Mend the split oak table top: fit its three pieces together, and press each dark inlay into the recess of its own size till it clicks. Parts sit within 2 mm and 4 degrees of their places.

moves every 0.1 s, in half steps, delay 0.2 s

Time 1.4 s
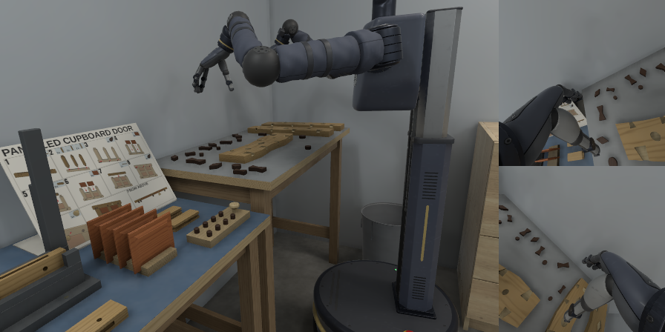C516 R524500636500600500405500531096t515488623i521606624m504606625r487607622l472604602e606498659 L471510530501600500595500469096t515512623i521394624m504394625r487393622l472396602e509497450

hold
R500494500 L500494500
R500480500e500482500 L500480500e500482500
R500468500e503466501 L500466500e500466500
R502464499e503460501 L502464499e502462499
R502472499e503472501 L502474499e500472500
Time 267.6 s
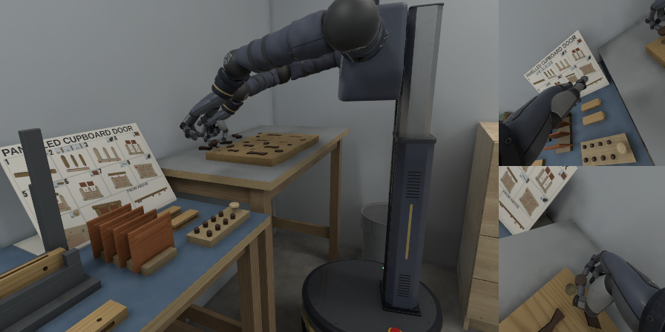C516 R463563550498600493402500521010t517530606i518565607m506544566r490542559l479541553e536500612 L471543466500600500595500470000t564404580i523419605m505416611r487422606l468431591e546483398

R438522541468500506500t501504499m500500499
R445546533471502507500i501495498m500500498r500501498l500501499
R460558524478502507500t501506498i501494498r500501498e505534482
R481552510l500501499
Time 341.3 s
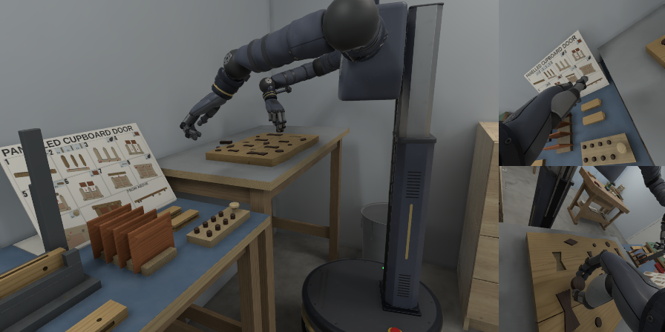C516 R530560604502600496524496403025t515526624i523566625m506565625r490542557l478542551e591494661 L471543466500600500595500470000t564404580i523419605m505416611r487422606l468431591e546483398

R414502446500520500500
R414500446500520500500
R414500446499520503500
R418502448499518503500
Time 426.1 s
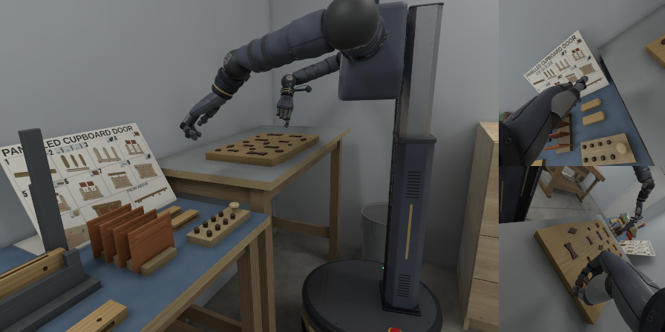C516 R543558625483599501485498401005t516532624i516561625m507544566r490542559l479541554e622487664 L471543466500600500595500470000t564404580i523419605m505416611r487422606l468431591e546482398

R509510547510514544500
R509516547511516543500
R509526542512514540500e537494488
R507534536512510533500e527514490 Le500504500
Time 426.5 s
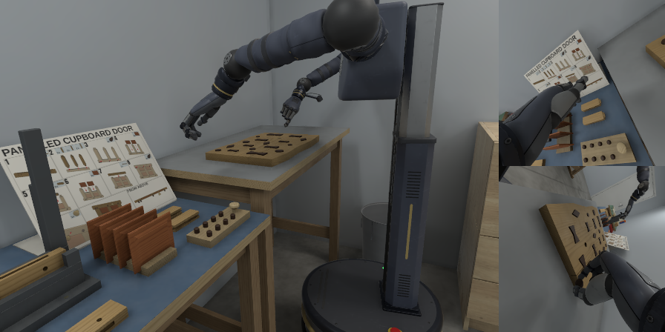C516 R544560635452587511474498403005t516533624i516561625m507544566r490542559l479541554e637479661 L471543466500600500595500470000t564404580i523419605m505416611r487422606l468431591e546482398

R505538530510508527500e517526493 Le500498500
R502538518505506516500e503526498
R502538506503502505500e498530501 Le500500500
R500532500e499528498 Le500498500
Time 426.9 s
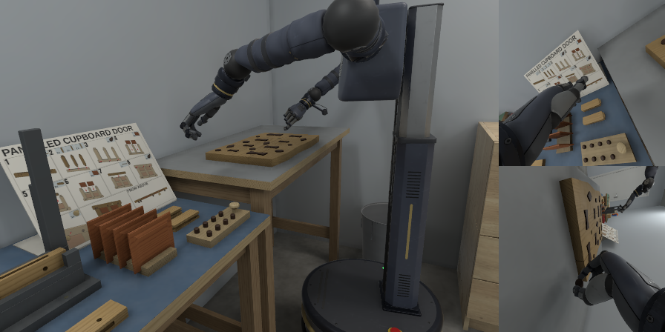C516 R545567643435573522467498406005t516533624i516561625m507544566r490542559l479541554e644480658 L471543466500600500595500470000t564404580i523419605m505416611r487422606l468431591e546483398

R499518498
R502510499
hold
hold
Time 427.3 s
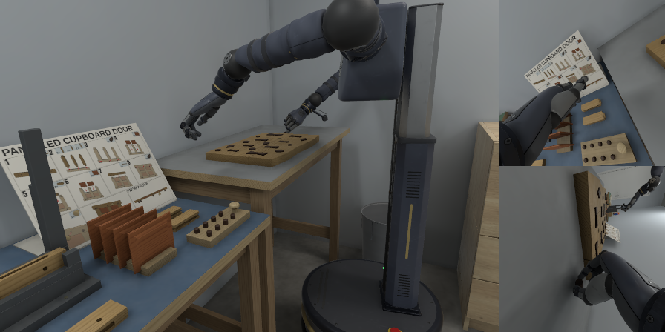C516 R545572644434572523466499406005t516533624i516561625m507544566r490542559l479541554e643485658 L470543466500600500595500470000t564404580i523419605m505416611r487422606l468431591e546482398

R501500497
hold
Rt501504499i500496499
Rm500500501
Rr500500501l500499501
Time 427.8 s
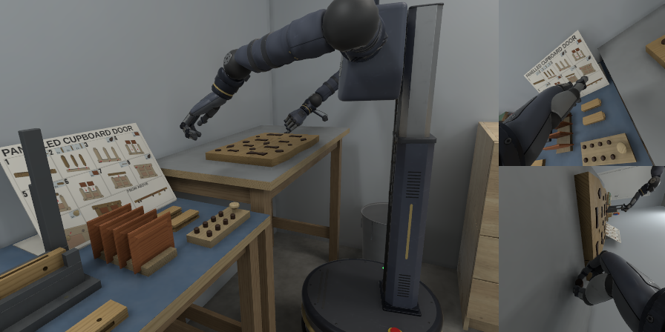C516 R545573643434572523466499406005t516533624i516561625m507544566r490542559l479541554e643485658 L471543466500600500595500470000t564404580i523419605m505416611r487422606l468431591e546482398

hold
hold
Rt500502500i500498500
Rt499500500i500499500r500500499l500501499
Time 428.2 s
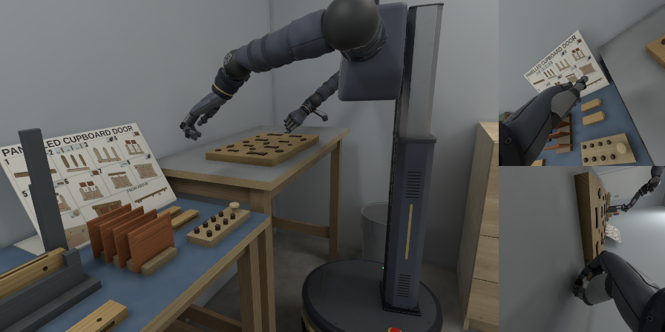C516 R545573643434572523466499406005t517532624i515562625m507544567r490541560l478540554e643485658 L471543466500600500595500470000t564404580i523419605m505416611r487422606l468431591e546482398

Rt500498500i500501500
Rt500497500i500503500
Rt501496500i500504500
Rt500493500i500507500m500500502r500500502l500500501
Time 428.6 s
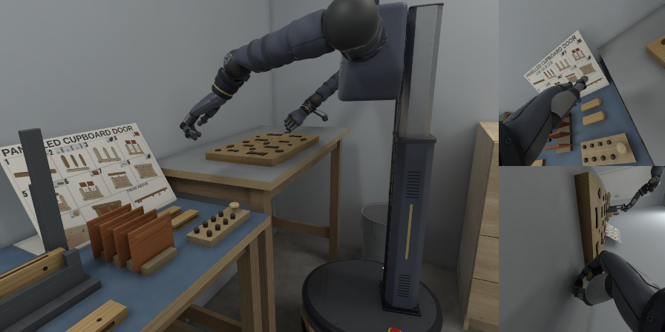C516 R545573643434572523466499406007t516531625i515563626m507544567r490541559l478541554e643485658 L471543466500600500595500470000t564404580i523419605m505416611r487422606l468431591e546482398

Rt499494500m500499503r500500503l501498503
Rm500499504r500500503l501499504
Rm500499503r500500503l500500502
Rm500500502l500500502
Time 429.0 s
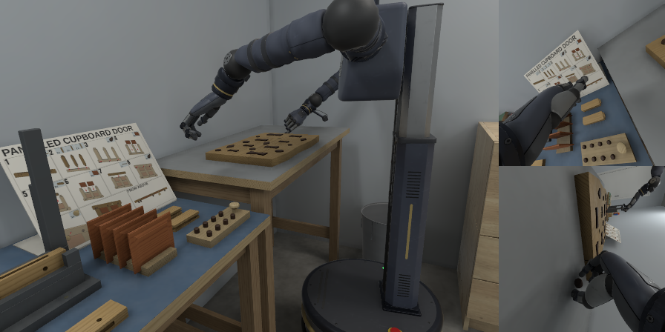C516 R545573643434572523466499406017t516524625i515570626m507543570r490541561l479540556e643485658 L471543466500600500595500470000t564404580i523419605m505416611r487422606l468431591e546482398

Rm500500502r500500502
Rl501499502
Rm500501502r500500502
Rr500499501
R498498501499500498500r500499501
R495494503497500495500
R492488503494500487500
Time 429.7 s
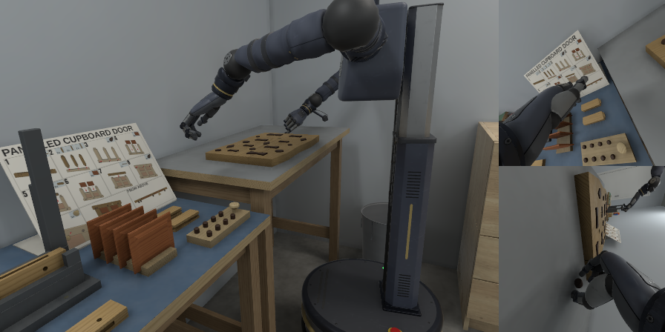C516 R545573643434572523466499406018t516523625i515570626m507543574r490541566l479539559e643485658 L471543466500600500595500470000t564404580i523419605m505416611r487422606l468431591e546482398

R491484501491500475500
R491484501486500464500
R492486503483500456500
R492488505483500452500
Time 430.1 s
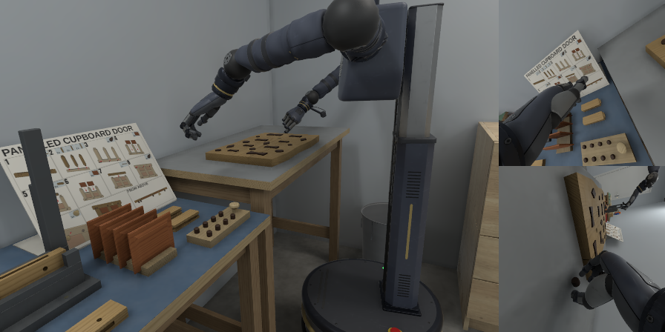C516 R544571644442579519467498406019t516523625i515570626m507543574r490540566l479539559e640483660 L471543466500600500595500470000t564404580i523419605m505416611r487422606l468431591e546482398

R492490505483502449500
R491494504482502447500
R491496504480500448500e414502515
R489500502480500448500e404498510
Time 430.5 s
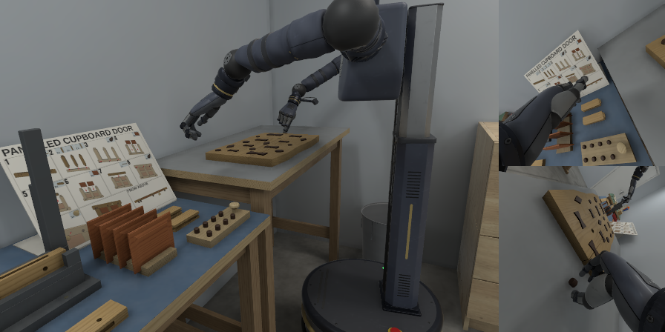C516 R544569644474596508466498406019t516523625i515570626m507543574r490540566l479539559e629483663 L471543466500600500595500470000t564404580i523419605m505416611r487422606l468431591e546482398

R489500502482500447500
R491502504482500447500
R491504504482500450500
R491504504483500452500
